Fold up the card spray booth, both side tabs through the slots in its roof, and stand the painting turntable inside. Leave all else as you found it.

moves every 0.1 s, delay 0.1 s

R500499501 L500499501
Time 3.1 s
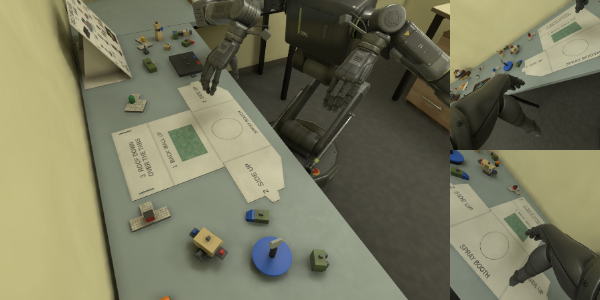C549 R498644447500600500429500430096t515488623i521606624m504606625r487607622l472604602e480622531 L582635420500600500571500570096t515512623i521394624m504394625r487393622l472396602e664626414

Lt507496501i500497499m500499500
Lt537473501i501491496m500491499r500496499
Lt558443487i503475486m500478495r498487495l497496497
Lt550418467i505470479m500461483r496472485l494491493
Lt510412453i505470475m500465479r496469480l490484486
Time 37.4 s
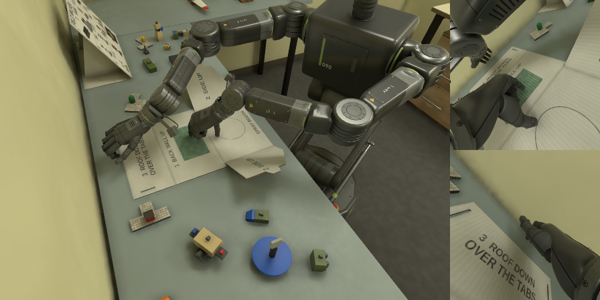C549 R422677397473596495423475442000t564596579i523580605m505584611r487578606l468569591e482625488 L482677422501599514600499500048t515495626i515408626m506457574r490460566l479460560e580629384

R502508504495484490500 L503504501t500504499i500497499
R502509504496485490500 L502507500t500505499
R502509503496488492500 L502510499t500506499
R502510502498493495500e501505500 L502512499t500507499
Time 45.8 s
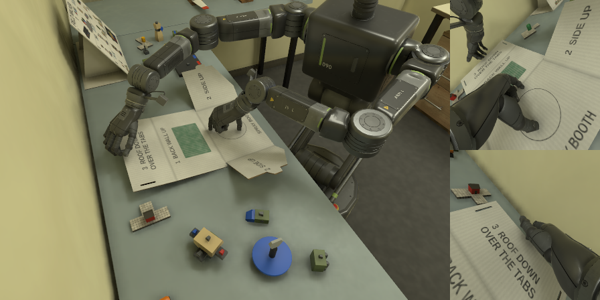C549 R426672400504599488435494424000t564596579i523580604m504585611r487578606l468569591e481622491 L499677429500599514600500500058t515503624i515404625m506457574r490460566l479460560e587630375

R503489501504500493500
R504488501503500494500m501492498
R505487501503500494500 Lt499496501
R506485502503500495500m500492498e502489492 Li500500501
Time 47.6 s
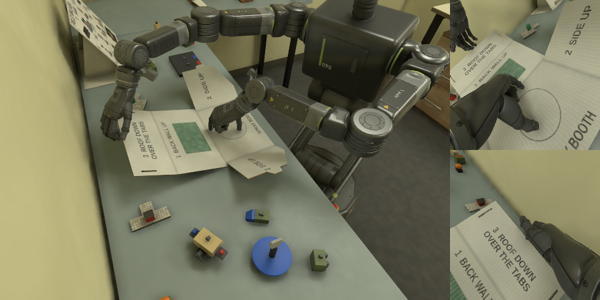C549 R430654402518598494435507424000t564596579i523580604m505585611r487578606l468569591e482612487 L499677430500599514600500500058t515503624i515404625m506457574r490460566l479460560e587629375

R514477505
R515476506
R514480505
R511487504
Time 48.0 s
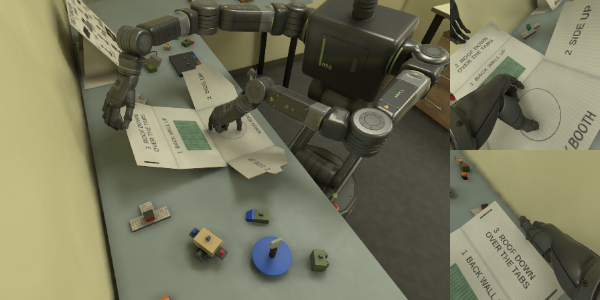C549 R434645404517598494435507424000t564596579i523580605m505584610r487578606l468569591e482608491 L499677430500599514600500500058t515503624i515404625m506457574r490460566l479460560e587629375

R504501501500500500500 Lt500493501
R497515498500500501500m500491499 L502512499
R491528495500500502500e501511494
R489535494499500503500e500514493
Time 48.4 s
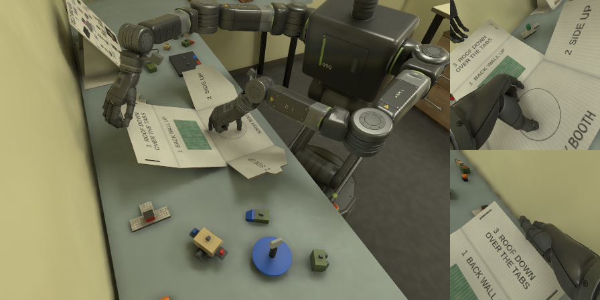C549 R433648403515599493435505424000t564596579i523580604m505583610r487578606l468569591e482610491 L499677430501599514600500500058t515503624i515404625m506457574r490460566l479460560e587629375

R490537495498500505500
R491536496498500507500m500493500
R491530495497501510500
R490523495497503513500
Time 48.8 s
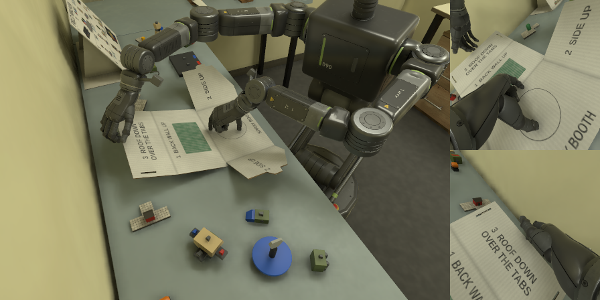C549 R428662400506599489434496425000t564596579i523580605m505581611r487578606l468569591e481616491 L499677430501599514600499500057t515503624i515404625m506457574r490460566l479460560e587629375

R493516496499508515500m500495499 Li500500501
R496513496502512515500m500502500
R498512495503514514500m500507501
R498512494503515514500m500507501
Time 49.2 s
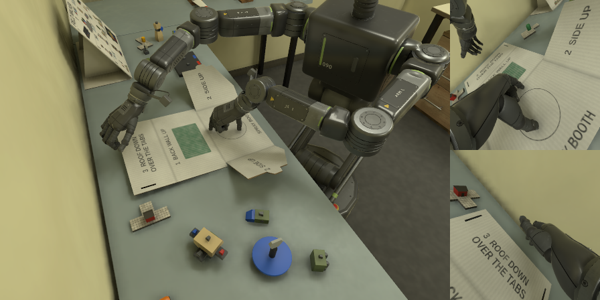C549 R424668399485599491426483434000t564596579i523580604m505579611r487578606l468569591e481617491 L499677430500599514600500500057t515502624i515404626m506457574r490460566l479460560e587629375

R498511495503516514500
R498510496504515513500m500502500e505501479 Li500500499
R499508496503513511500
R499506496502510508500
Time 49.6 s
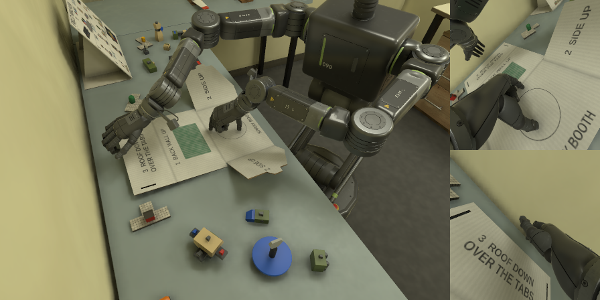C549 R423672398467594500419472449000t564596579i523580604m505584611r487578606l468569591e483617484 L499677430501599514600499500057t515502624i515404625m506457574r490460566l479460560e587629375

R499503498501505505500 Lt500493502
R500501500
hold
hold
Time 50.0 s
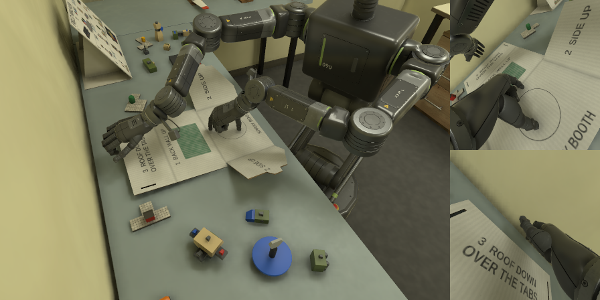C549 R422673397463593502418469453000t564596579i523580604m505584611r487578606l468569591e484618482 L499677430501599514600499500057t515502625i515404625m506457574r490460566l479460560e587629376

Li501501500
Lt501494500
hold
R501502500 Li500501501
R500508500
R500516499
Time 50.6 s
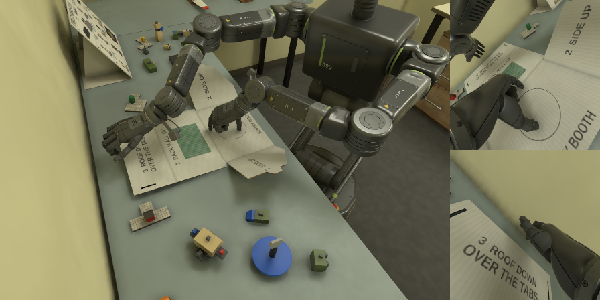C549 R422674397463593503418469453000t564596579i523580604m505584611r487578606l468569591e484619482 L499677430501599514600499500057t515502624i515404625m506457574r490460566l479460560e587629375

R500523499
R502523500500500499500 Li500502500
R506519503
R508511504 L502508499
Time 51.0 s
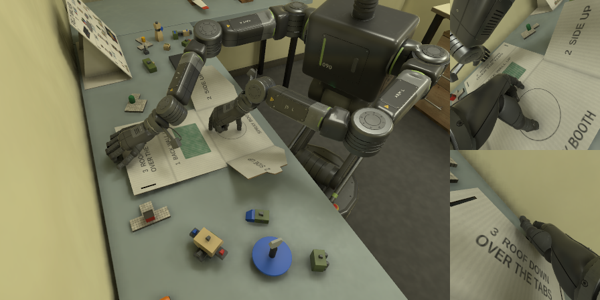C549 R423683397464593503417469453000t564596579i523580604m505584611r487578606l468569591e484623481 L499677430500599514600500500057t515503624i515404625m506457574r490460566l479460560e587629375

R509507504 L502501499
R507502503e499497501 L497493497
L488485493
L477483489t499500500i500500501
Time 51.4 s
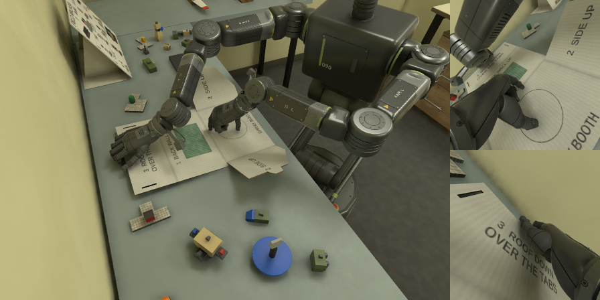C549 R425684398464593502418469453000t564596579i523580605m505586611r487579606l468569591e484623482 L497675428501599514600499500051t516497625i515405625m506457574r490460566l479460560e586628376

Rm500497500 L468491486t499504499i500499500
L468501486t499505499
L477510489
Rm500497500 L488514493t500502500
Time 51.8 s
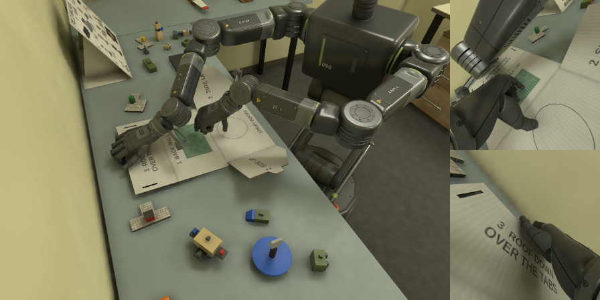C549 R425684399464593502417469453000t564596579i523580605m505585611r487579606l468569591e484623482 L485675423501599514600499500056t515501624i515405626m506457574r490460566l479460560e581628382

L496515497
L500512500
Rm501498501r500499499 L502513500
L502513500i500498499
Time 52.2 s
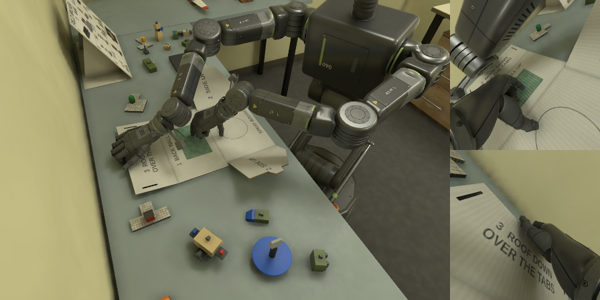C549 R425684399464593502417469453000t564596579i523580604m505584611r487579606l468569591e484623482 L484677422499599514600501500056t515503624i515406626m506457574r490460566l479460560e581630383

Li500497499
Rr501498499
Li500496500
Lt501499500
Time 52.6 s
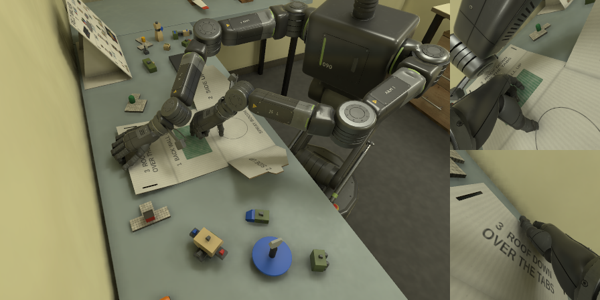C549 R425684399464593502417469453000t564596579i523580604m505583611r487579606l468569591e484623482 L483677423499599514600501500057t514503624i515406625m506457574r490460566l479460560e580630383

Rr500498499 Li500495500
hold
Lt502498501
R503497500m500500502 Li501496499
R504493501501501500500
R507484503r499498499
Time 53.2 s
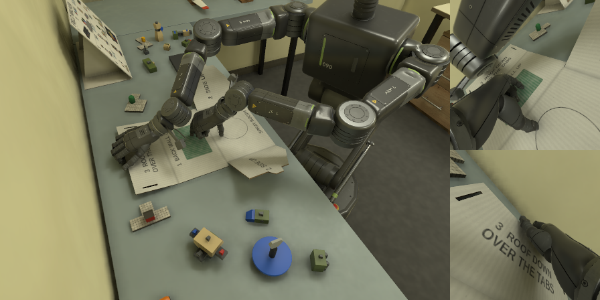C549 R425684399464593503417469453000t564596579i523580604m505584612r487579606l468569591e484622482 L483677423500599514600500500059t515504624i515403625m506457574r490460566l479460560e580630383

R512474505 Li500498500
R518464508m500500499 Lt501496501i500499500
R525461510 Li500501500
R532462513t501499501m500501499r501493498e496478520
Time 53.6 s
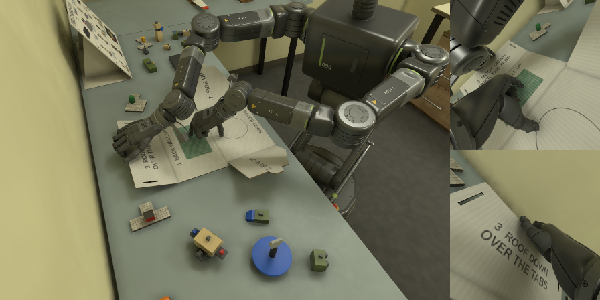C549 R430674401464593503417470453000t563597578i523580604m505583612r486582606l468569591e482616488 L483677423500599514600500499061t515505624i516401625m506457574r490460566l479460560e580630383

R536466514t502498502e497480520 Lt502494501i500502500
R535474515r501493498e498484518
R530481512t503497503r500492498 Lt502493501
R514488505 Li499503501
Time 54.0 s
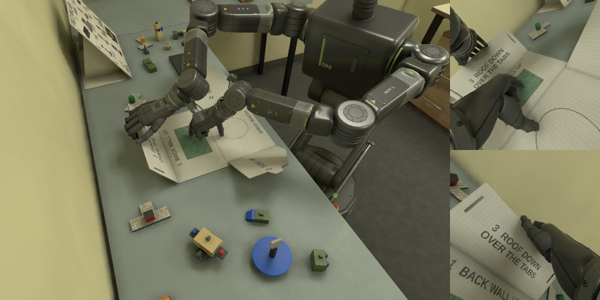C549 R442662407464593502417469453000t564597578i523580605m505584611r487580606l468569591e481610496 L483677423501599514600499499061t515505624i516401625m506457574r490460566l479460560e580630384

R497491497t502497503 Lt502493501i499504501
R481488491r501495498 Lt502492501i499505501
R475481488 L503512499i499506501
R484471492t499501499r501499499
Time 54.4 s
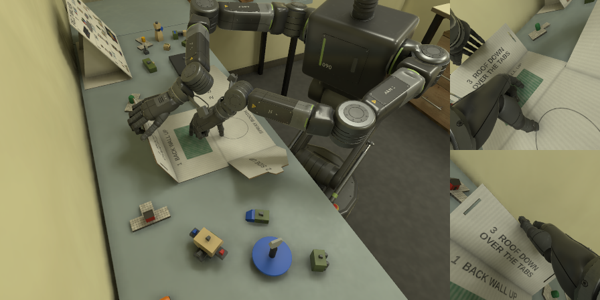C549 R440658405464593503417470453000t566594581i523580604m505584611r487574605l468569591e481609493 L483677423500599514600500499061t515504624i515401625m506457574r490460566l479460560e580630383

R500465500r500502501e502485502 Lt502491501i499506501
R521472511499499500500r500505502e500484515 L504509499500500501500i499506501e503502497
R534483519499498499500e499487524 L506505499t502490501
R534495522500497497500e498495527 L511493498499502503500i500507501
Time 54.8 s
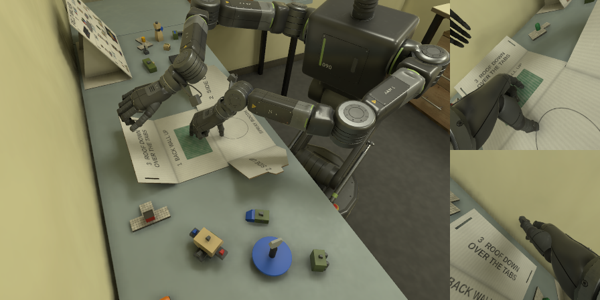C549 R442647407464593502417470453000t565595580i523580604m505584611r487577606l468569591e481603498 L484677422501599514600499499059t516503624i515402625m506457574r490460566l479460560e580629383

R527501520500497495500 L516479496498505505500
R520506519499496494500 L527468493497508508500i500502500
R517507518499495494500 L538467490496510510500t498504500i500497500
R515509518499494494500 L549474488496512511500t498507500i500496500
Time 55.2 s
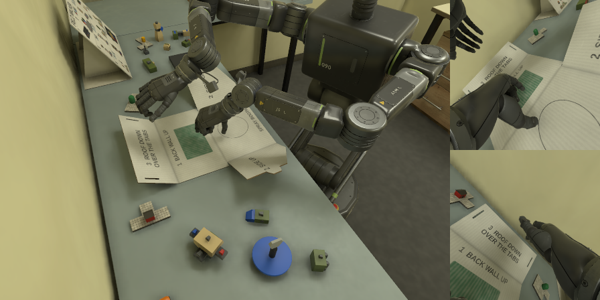C549 R451649415470595500418474449000t565595580i523580604m505584611r487578606l468569591e481604508 L491669420494599511599506491047t517495625i515409626m506457574r490460566l479460560e590625373

R514509517499494494500 L555478486495514511500
R514510518499495494500 L557481485495515511500e556497465
R514510517499495494500 L557482485495515511500e558496470
R513510518499495494500 L557483484495515511500i500499499e561497474
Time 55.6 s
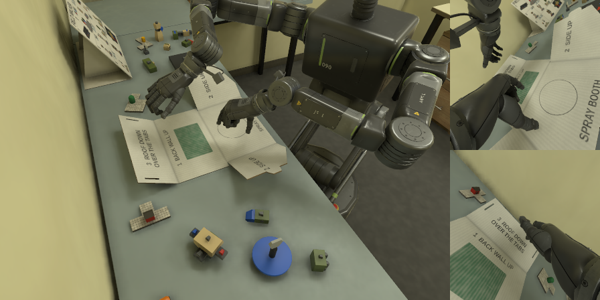C549 R457652421478597496421480443000t565595580i523580604m505584611r487578606l468569591e481607518 L511660415480598506594521472056t515502625i515405626m506457574r490460566l479460560e612624359

R513510518499495493500 L556485484494515512500e564499479
R514509518499494494500 L551488484494516512500
R514509517499494494500 L547492484494516512500
R513510518499495494500 L542497483494516512500
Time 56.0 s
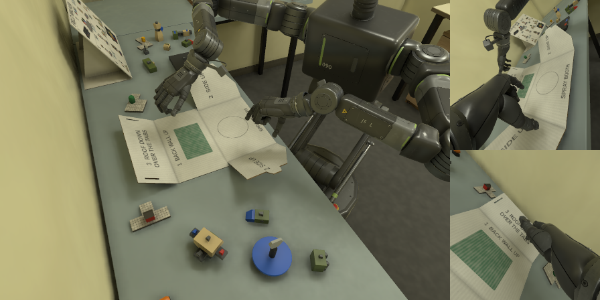C549 R463657428487599493424486437000t565595580i523580604m505584611r487578606l468569591e482610528 L532655409465594503581532451057t515502625i515404625m506457574r490460566l479460560e637624352

R513510517499495493500 L539500482494516513500
R514510517499495494500 L536501482495516512500
R513509517499495494500 L533502484495515512500
R511507514499495495500 L527502487495513510500
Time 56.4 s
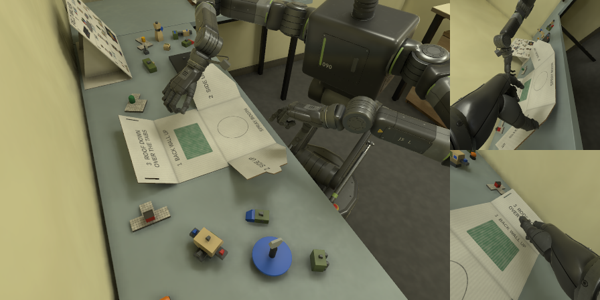C549 R468661435496600491428491432000t565595580i523580604m505584611r487578606l468569591e485613537 L547654402450586505562540433057t515502625i515404625m506457574r490460566l479460560e659628353

R508505511500496496500 L520502490496509507500
L511500494498505504500
R502501502
R501500500
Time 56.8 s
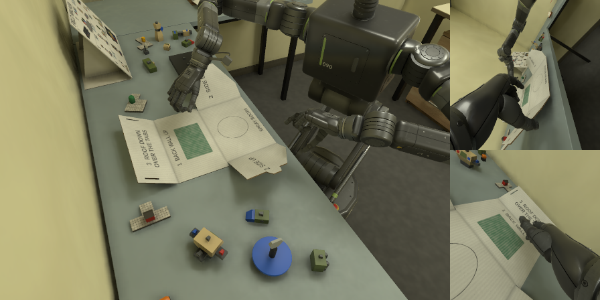C549 R471663439501600491430494429000t565595580i523580604m505584611r487578606l468569591e486614540 L553655399443582507550542425057t515502625i515404625m506457574r490460566l479460560e666631356

hold
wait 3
L501500501
R500498501
L501500501
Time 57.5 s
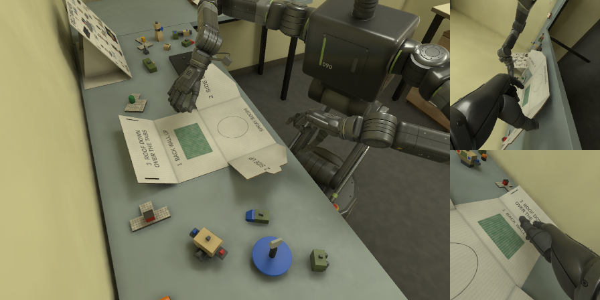C549 R471663439501600491430494429000t565595580i523580604m505584611r487578606l468569591e486614540 L553655399443582507550542424057t515502625i515404625m506457574r490460566l479460560e665631355

hold
R501499501
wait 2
Rt502498501i499501503m500499500
Rt511480513i498506512m499491497r500496499l500499500
Rt507449532i495515519m500476488r500482494l501493497
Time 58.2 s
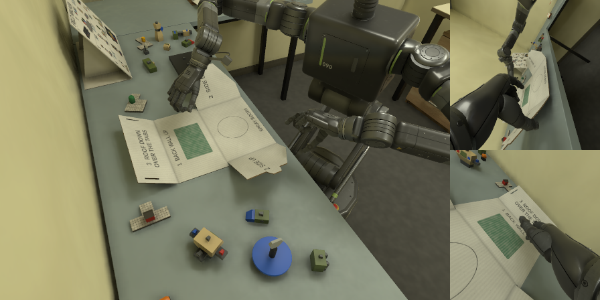C549 R471663439501600491430494429000t566594581i523581607m505584611r487578606l468569591e486614541 L553655399443582507550542425057t515502625i515404625m506457574r490460566l479460560e665631355

Rt480421541i494518515m501465472r502468477l506478487
Rt443415530i494514507m501472471r503470469l509473477
Rt450441513m501485480r503482471l512482476
Rt466468499i499505499m501496492r501493482l508493483
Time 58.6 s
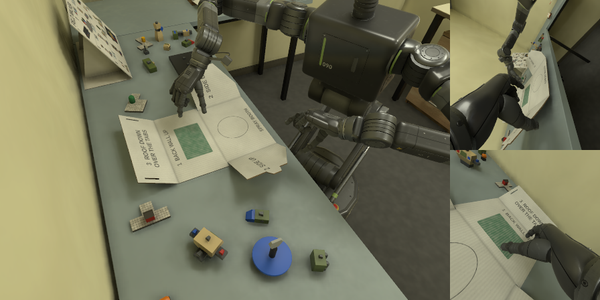C549 R471663439501600491430494429052t538508626i516603625m506548582r489545579l475543574e486614541 L553655399443582507550542425057t515502625i515404625m506457574r490460566l479460560e665631355

Rt487488497i500503499m501498495l502497492
Rt493495498m500498496r500499496l501499496
R501500500t497506501i500492502 L501500500500501500500t500499499i500505500
R502502501500500499500t499508502m500499498l500500498 L501502497499502501500t500493499i500511500
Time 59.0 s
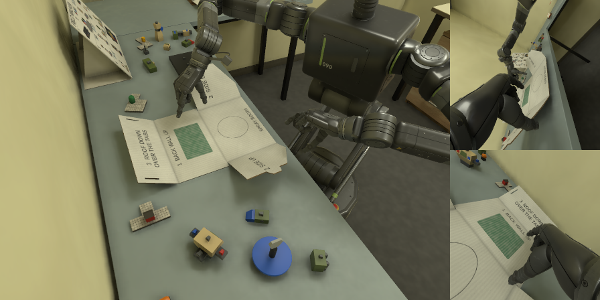C549 R471663439501600491430494429071t516489623i516606624m506544575r490540567l479539561e486614541 L553655399443582507550542424057t515502625i515404625m506457574r490460566l479460560e665631355

R504505502500499499500t500521504i500479504m500500497r500500498l500500497 L501505493499503502500t500490500i500514501
R506509503500498498500t499504500i499497500m500500499r500499500l500500499 L501509489498504503500t500488500i500513500
R507512504499498497500t500511501i500489501m500500499r500500499l500500499 L501511487498505504500t500488500i500512500
R508513504499498496500t500520500i501481500m500500497r500500497l501501498 L500512487498506505500t500489500i500512500
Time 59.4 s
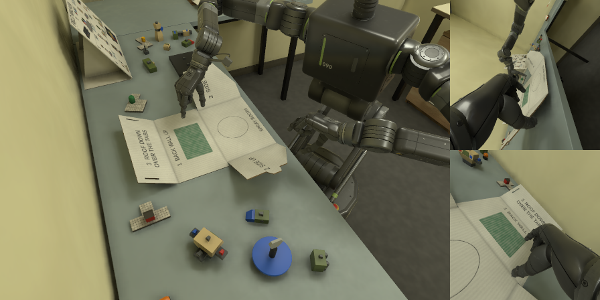C549 R472666440503600491431496427050t515502626i515591627m506544573r490540565l478539559e486615542 L553658395441580509545542421037t515491624i515420625m506457574r490460566l479460560e666635356

R508513504500498497500t500497499i500503499m500500501r500500501l501500501 L498511488498505504500t500490500i500505500
R508513504500498497500t500503499i500498499m500500499r500500499l501500500 L495509490498504503500t500491500i500505500
R507514504500498497500t500484498i499517498m500500503r500500502l500500502 L492507493499503502500t500497500i501507499m500500499e491505499
R506512504500498498500l500500501 L490505496t501486497i502520495m500500497r500500497l500500498
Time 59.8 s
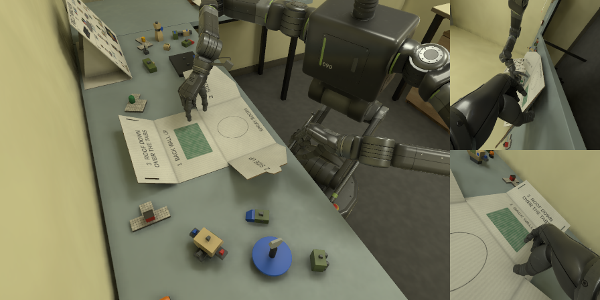C549 R475672441508599491433499426041t515508626i515585627m506544572r490540565l479539558e487617543 L551662391437577511538542418021t515479624i515428625m506457574r490460566l479460560e664639357

R504511503500499498500 L490504498t500498500i500501500m500499500r501500500l500501500
R502509502 L490504498t501491498i501505499m500499500r500500499l500500499
R501507500 L490503498t500505501i499490502m500500502r500500501l500500501
R501506500 L490503498i499494501
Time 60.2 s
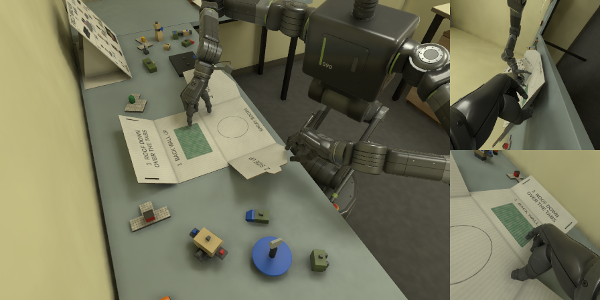C549 R476676442511599491434500425057t515498625i515596626m506544574r490540566l479539559e487618544 L547664390437577512537543417010t516471623i516437624m506456573r490460565l479461559e660640356

R502507500 L490502499r500500501
R501507501 L492502499
R501508501 L494501499
hold
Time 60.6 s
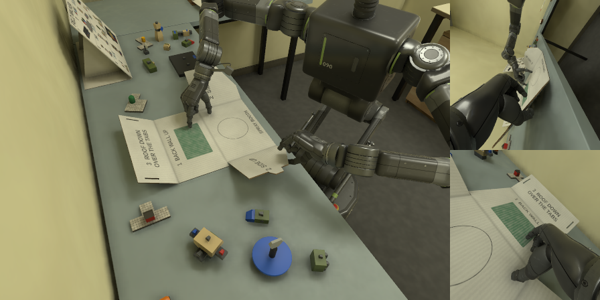C549 R476677442511599491434500425058t515497624i514596626m506544574r490540566l479539559e487618543 L543665389437577512537542417018t515476624i515431625m506457574r490460566l478461559e656641356

hold
Ri501500499
Rt501502500
Ri501500500
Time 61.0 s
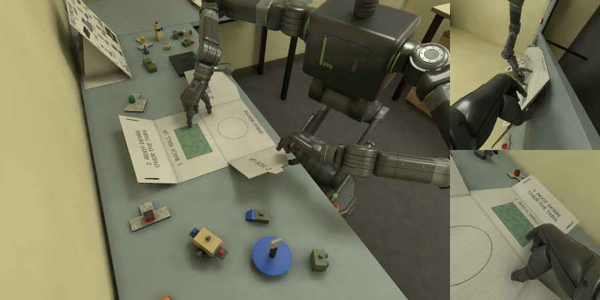C549 R476677442511599491434500425058t515496624i515596625m506544574r490540566l479539559e487618543 L543666389437577511537542417018t515476624i515431625m506457574r490460566l478461559e656642356

R502508502t501503501
hold
hold
Rt501503501 L499500500
Ri501500500 L499499500
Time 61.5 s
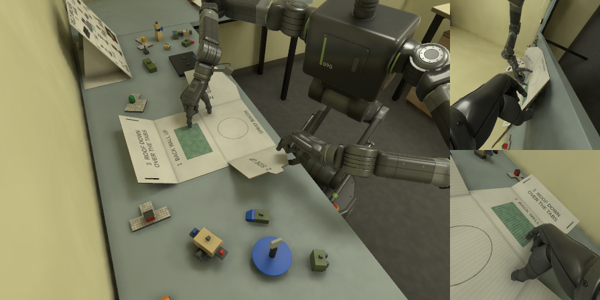C549 R476677442511599491434501425058t515497624i515596625m506544574r490540566l479539559e487618543 L543666389437577511537542417018t515476624i515431625m506457574r490460566l478461559e656642356

L499499500
Rt501504500
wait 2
Ri502499501
Rt502504501 L499497502498500500500t500495500i500504500
